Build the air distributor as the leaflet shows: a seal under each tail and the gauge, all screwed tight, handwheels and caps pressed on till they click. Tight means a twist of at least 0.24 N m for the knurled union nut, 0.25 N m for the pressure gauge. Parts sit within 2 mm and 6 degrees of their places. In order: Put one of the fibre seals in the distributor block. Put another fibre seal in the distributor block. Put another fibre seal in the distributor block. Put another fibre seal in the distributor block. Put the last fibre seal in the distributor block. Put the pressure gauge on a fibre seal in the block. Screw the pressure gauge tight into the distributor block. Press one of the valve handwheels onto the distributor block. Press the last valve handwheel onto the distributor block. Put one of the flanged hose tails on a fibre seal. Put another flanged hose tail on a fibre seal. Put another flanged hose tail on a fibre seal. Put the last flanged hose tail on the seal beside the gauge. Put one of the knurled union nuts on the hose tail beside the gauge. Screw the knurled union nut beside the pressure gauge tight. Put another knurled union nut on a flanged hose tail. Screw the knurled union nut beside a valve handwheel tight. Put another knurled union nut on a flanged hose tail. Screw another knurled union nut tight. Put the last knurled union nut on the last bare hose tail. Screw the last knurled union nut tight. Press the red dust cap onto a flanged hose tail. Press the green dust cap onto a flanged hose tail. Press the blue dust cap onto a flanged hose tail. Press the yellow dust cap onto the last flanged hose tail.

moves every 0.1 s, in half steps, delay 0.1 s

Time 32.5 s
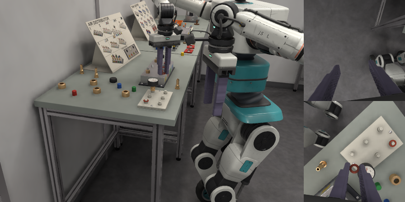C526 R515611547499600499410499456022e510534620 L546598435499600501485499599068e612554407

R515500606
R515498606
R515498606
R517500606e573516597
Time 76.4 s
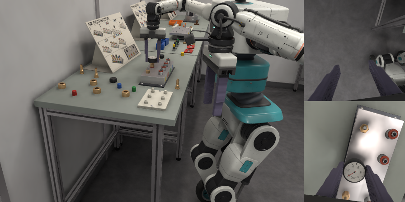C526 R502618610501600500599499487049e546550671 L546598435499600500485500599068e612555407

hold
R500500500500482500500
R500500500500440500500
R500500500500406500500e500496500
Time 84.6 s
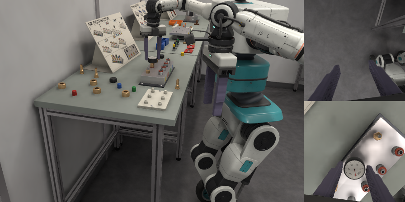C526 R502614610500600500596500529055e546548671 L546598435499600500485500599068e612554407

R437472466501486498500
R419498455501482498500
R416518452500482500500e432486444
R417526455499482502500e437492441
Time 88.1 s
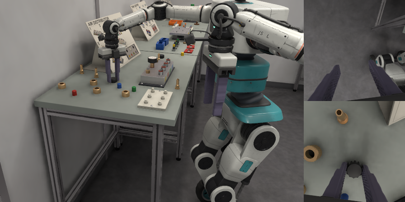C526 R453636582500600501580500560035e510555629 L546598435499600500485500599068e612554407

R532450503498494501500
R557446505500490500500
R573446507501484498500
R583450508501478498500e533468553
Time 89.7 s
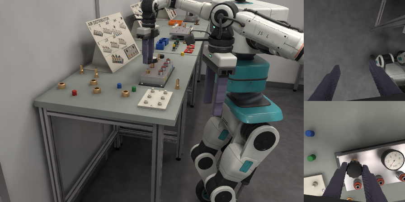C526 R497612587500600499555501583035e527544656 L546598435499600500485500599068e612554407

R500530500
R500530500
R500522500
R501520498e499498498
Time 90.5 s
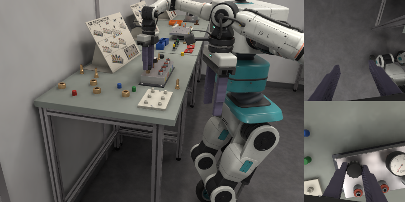C526 R497620587500600500555501583036e527546656 L546598435499600500485500599068e612554407

hold
hold
R500512500
R500506500500500500517
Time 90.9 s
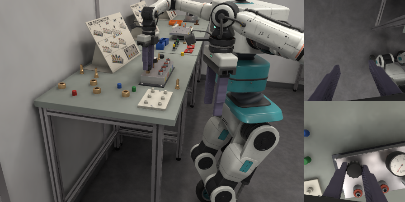C526 R497621587499600500555501584035e527547656 L546598435499600500485500599068e612554407

hold
R500504500
hold
hold
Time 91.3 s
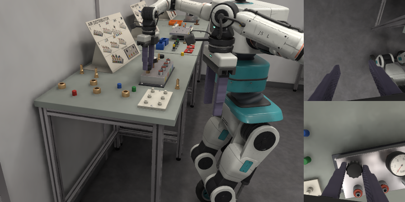C526 R497621587500600500555500584049e527547656 L546598435499600500485500599068e612554407

hold
R500496500
R498480499
R499462504500500500503
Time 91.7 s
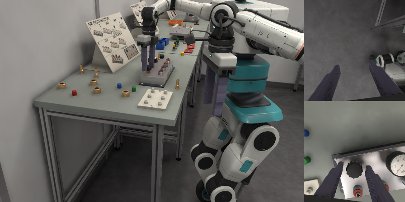C526 R497619587499600500555501584052e527546656 L546598435499600500485500599068e612554407

R506446522
R512440547
R516454573
R520476593501500498500
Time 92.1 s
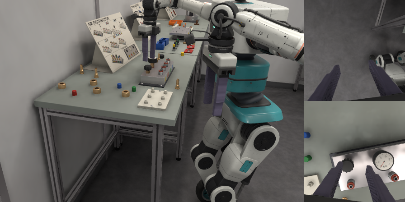C526 R499608597499600499555501584055e535544663 L546598435499600500485500599068e612554407

R522492601
R522502601
R522506601
R522510601
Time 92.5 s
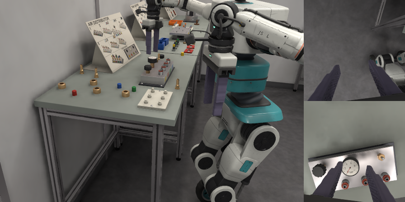C526 R502607616500600499555501584055e549549672 L546598435499600500485499599068e612554407

R522510601
R522510601
R523510599
R521510599
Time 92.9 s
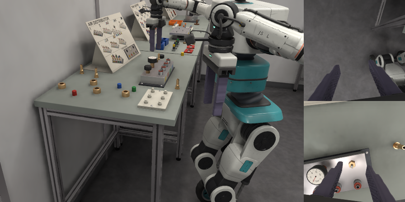C526 R507609639500600499555501584055e567555679 L546598435499600500485499599068e612554407

R520510601e561524504
R522510601e554528500
R523512599
R523514599
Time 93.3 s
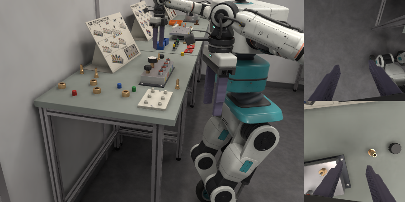C526 R511611661500600499555501584055e581560681 L546598435499600500485500599068e612554407

R523518599
R519524598
R517536590
R516546579e515508498
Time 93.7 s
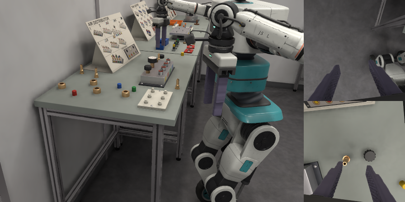C526 R516616683500600499555501584055e589562680 L546598435499600500485500599068e612554407

R511546551e509510498
R506538524
R500522506
hold
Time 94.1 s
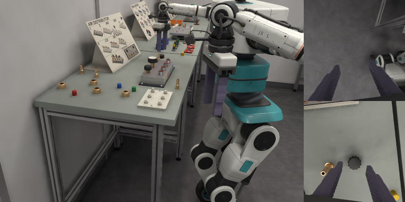C526 R518625693500600499555500584055e591564680 L546598435499600500485500599068e612554407

hold
hold
R500512500
R500528500
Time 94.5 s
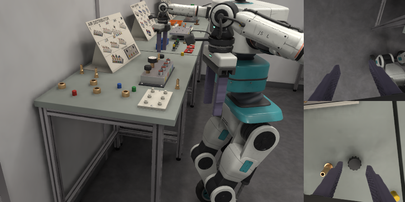C526 R517626692500600500555500584055e591564680 L546598435499600500485500599068e612554407

R500536500
R500536500
R500530500
R500524500
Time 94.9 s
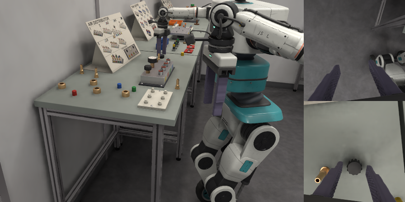C526 R518634692500600500555500583055e591563680 L546598435499600500485500599068e612554407

R500514500
hold
hold
R500500500500500500469
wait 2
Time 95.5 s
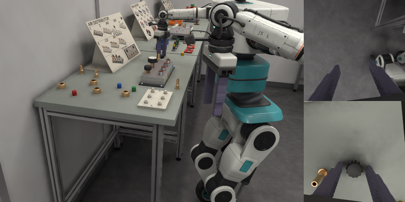C526 R517636693500600500555500584055e591563680 L546598435499600500485500599068e612554407

hold
hold
hold
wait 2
R500478500
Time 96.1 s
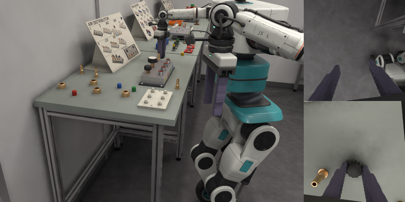C526 R517636693500600500555500584035e591563680 L546598435499600500485500599068e612554407

R499456496e502508499
R496434476
R491422456
R487430432
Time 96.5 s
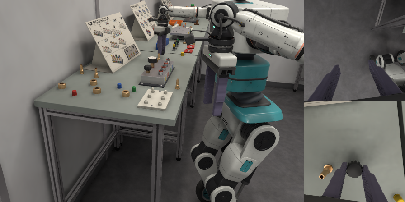C526 R517627690499600500555501583035e592564680 L546598435499600500485500599068e612554407

R484444415
R482460406e474496503
R482470400e466496503
R482478398
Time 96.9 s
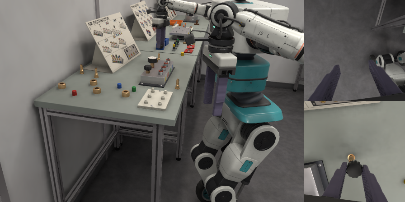C526 R514614673500600501555500584035e587562680 L546598435500600500485500599068e612554407

R483484396
R481488395
R480490397
R482496406
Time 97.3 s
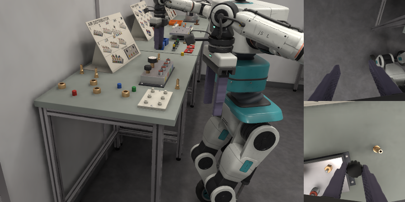C526 R511610650500600501555499583035e577559681 L546598435499600500485500599068e612554407

R486502422
R492510454
R497516481
R499512496
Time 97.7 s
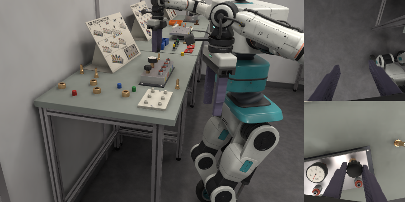C526 R508611634500600501555499584035e567555679 L546598435500600500485500599068e612554407

hold
hold
hold
R500514500
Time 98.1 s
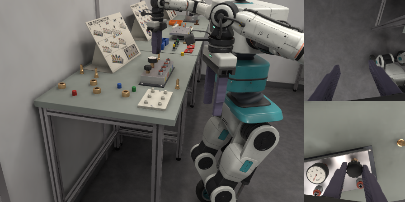C526 R508612633500600500555500584035e567555679 L546598435499600500485500599068e612554407

R500526500
R499528502
R500524500
R500522500
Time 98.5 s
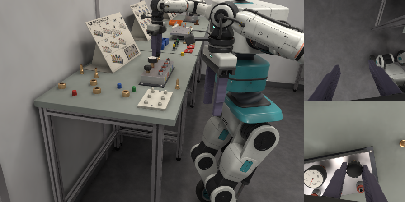C526 R508617633500600500555500584035e567555679 L546598435499600500485500599068e612554407

R500520500
R500518500
R500518500
R500518500
